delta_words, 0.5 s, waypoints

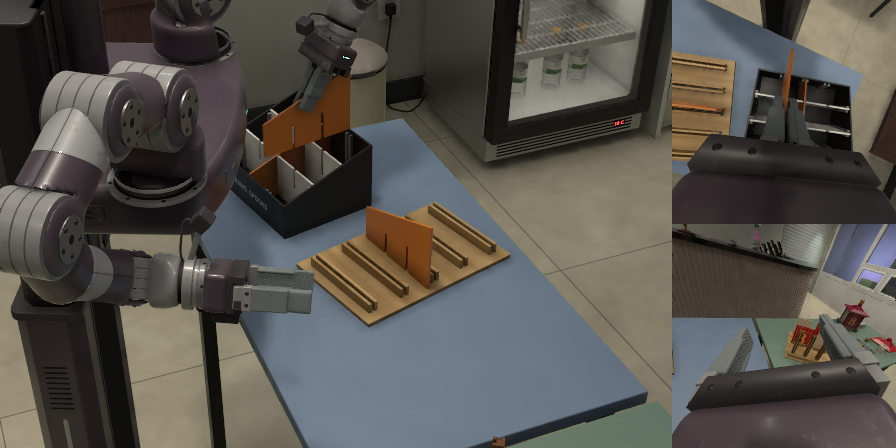R -45 891 1117, 100 7 -4, 0 -41 -91, 94. L -58 963 1741, -42 87 -27, -56 -1 83, 8. Base. Camera 1187, 0 58 82, 100 0 0

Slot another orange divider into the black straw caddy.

R right 0 L down 13 tipaway 0 close 8 B500500500
